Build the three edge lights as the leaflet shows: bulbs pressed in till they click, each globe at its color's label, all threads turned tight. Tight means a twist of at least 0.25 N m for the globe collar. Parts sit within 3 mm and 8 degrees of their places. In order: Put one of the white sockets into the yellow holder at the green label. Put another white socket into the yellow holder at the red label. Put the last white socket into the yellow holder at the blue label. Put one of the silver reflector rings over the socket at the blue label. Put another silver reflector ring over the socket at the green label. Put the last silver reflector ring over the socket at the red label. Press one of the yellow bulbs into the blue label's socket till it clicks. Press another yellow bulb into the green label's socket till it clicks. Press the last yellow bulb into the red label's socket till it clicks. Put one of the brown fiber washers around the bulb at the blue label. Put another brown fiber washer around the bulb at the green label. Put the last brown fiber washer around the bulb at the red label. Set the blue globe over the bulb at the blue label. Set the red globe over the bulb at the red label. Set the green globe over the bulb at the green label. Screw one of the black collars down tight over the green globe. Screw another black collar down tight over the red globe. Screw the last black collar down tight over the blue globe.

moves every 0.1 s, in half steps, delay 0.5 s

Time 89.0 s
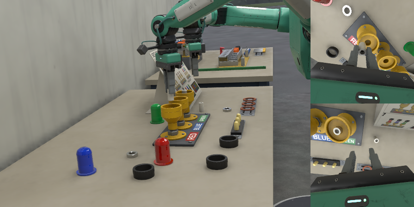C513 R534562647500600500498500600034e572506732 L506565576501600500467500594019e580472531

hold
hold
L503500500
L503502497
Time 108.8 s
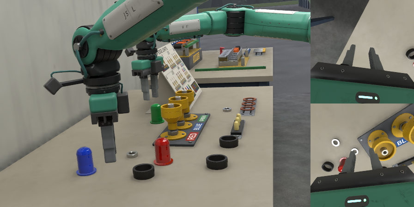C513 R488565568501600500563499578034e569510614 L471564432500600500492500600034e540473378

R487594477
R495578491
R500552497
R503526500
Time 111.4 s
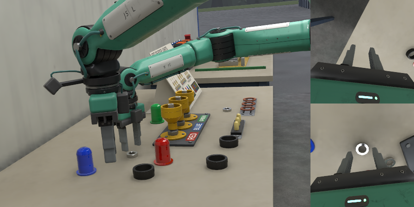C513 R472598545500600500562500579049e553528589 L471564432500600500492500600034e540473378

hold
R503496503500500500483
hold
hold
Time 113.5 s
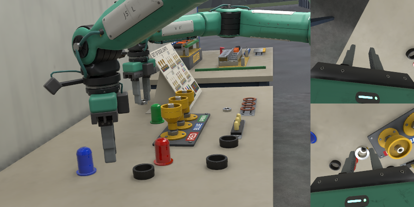C513 R485564564500600500562500578035e564510608 L471564432500600500492500600034e540473378

R565506590e571502552
R560520581
R547532565
R530540541
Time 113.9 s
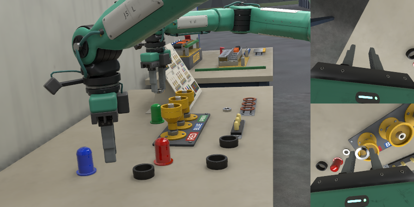C513 R500560586500600500562500578035e583509628 L471564432500600500492500600034e540473378

R515538519
R505522506
hold
hold
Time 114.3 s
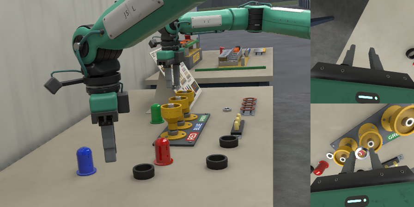C513 R511563601500600500562500578035e595510637 L471563432500600500492500600034e540473378

hold
hold
R501498499
hold
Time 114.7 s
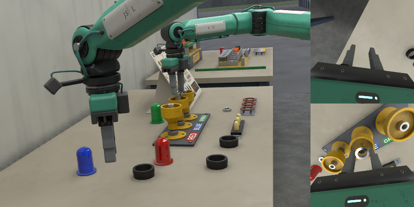C513 R514570605500600500562500579035e600513640 L471564432500600500492500600034e540473378

R503498497
hold
R501498499
hold
R500500500
R501502501
R501504501
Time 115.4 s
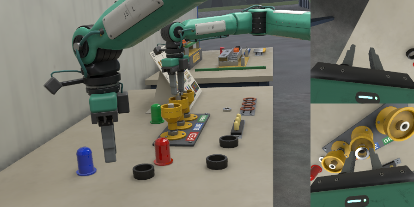C513 R514569605500600500562500579035e600513640 L471563432500600500492500600034e540473378

R503506500
R501508499
R501510499
R501510501
R503510500501500501500
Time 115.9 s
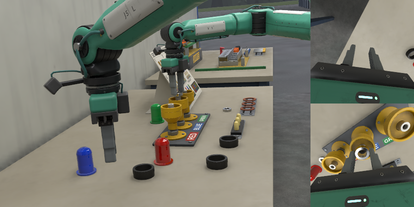C513 R514570605500600500562500578035e600514640 L471563432500600500492500600034e540473378

R503508500
R503508500
R503510500
R501512499
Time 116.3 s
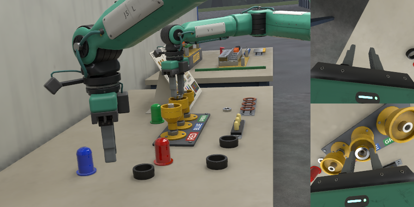C513 R514572605500600500562500579035e600514640 L471563432500600500492500600034e540473378

R501508499
hold
R503500500
hold
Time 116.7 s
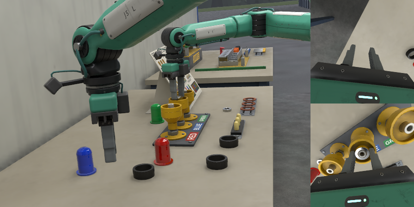C513 R514575605500600500562500579035e600516640 L471563432500600500492500600034e540473378

hold
R503498500500500500503
hold
R503490500
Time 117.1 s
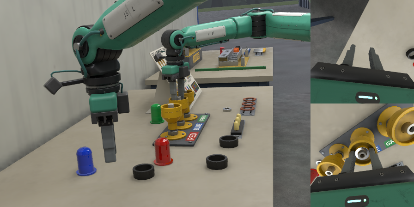C513 R514576605500600500562500579035e600516640 L471563432500600500492500600034e540473378

R503470500
R508450506
R522438521
R544454538
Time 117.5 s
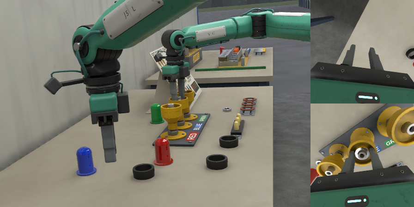C513 R514576605500600500562500579037e600516640 L471563432500600500492500600034e540473378

R562482560
R574504573e581502531
R581516580
R582522579
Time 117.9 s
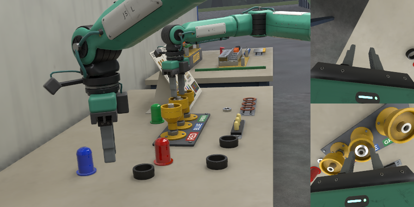C513 R515570606500600500562500579038e601515640 L471563432500600500492500600034e540473378

R581528578
R581534578
R580536576
R578540575
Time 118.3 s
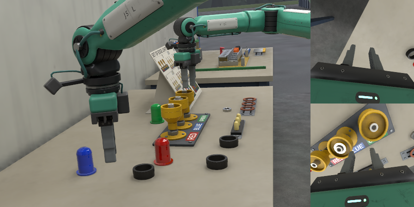C513 R528567619500600500562500578038e614513646 L471564432500600500492500600034e540473378

R576544572
R573552569
R569562564
R555564550
